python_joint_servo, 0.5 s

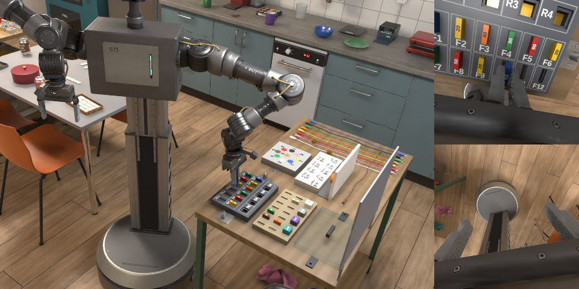R joints 138 26 -125 137 -52 22 -166, 378 -200 355, 0 0 -100, 0 -100 0, 110. L joints 66 75 -108 132 -64 -39 22, 269 444 61, 8 12 -99, 87 -50 1, 8. Torso joints 896. Base. Camera 1693 430 1169, -83 -4 -55, -9 99 6
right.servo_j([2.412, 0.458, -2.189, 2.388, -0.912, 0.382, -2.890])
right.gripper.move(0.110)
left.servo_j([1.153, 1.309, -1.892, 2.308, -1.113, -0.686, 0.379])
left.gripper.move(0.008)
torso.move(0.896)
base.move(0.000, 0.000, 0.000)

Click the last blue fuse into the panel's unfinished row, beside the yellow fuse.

right.servo_j([2.413, 0.459, -2.189, 2.389, -0.912, 0.381, -2.890])
left.servo_j([1.096, 1.282, -1.908, 2.295, -1.058, -0.740, 0.368])
left.gripper.move(0.000)
